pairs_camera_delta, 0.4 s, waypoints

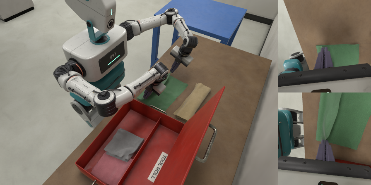R 40 21 1097, -22 48 85, 75 64 -17, 2. L 217 -146 1232, -23 48 85, 75 64 -17, 2. Base. Camera 904, 1 -65 -76

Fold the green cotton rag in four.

R: position x=+26 y=+26 z=-3 rotation rx=+3.4 ry=-3.3 rz=+2.8 grip=-2 | L: position x=+30 y=+29 z=-3 rotation rx=+3.3 ry=-3.2 rz=+2.7 grip=-1 | base forward=+0 left=+0 turn_left=+0.0
